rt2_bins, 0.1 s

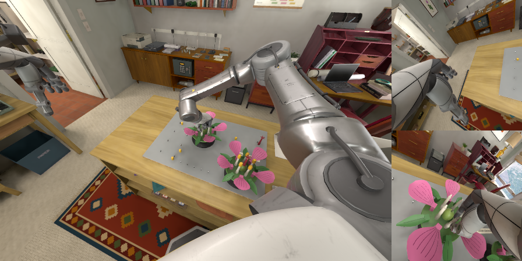R 589 -290 141, 1 -2 -100, 29 -96 2, 5, tips 16 36 134, 17 66 135, 7 47 74, -11 44 67. L 587 193 483, 0 0 -100, -100 0 0, 104, tips 9 10 133, 25 -112 135, 6 -113 135, -11 -113 131. Base. Head -25 47. Camera 129 -33 694, 62 -29 -73, -42 -91 0

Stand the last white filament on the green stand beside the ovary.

0 128 128 137 128 128 128 223 128 125 128 128 131 128 128 129 130 128 128 128 128 128 128 128 128 128 0 128 128 128 128 128 128 128 128 128 128 128 128 128 128 128 128 128
